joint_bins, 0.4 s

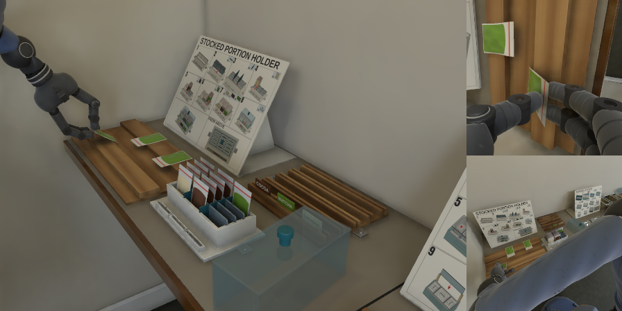R joints 146 -12 -103 107 -64 17 28, 569 324 60, 52 3 -85, -85 -5 -52, 1, tips 0 -13 175, 15 11 177, -15 10 177. Torso joints 278. Base. Camera 343 -853 518, 45 78 -44, 86 -50 -1

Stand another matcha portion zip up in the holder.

126 136 131 109 126 159 106 0 128 128 128 128 127 128 128 128 128 128 128 128 128
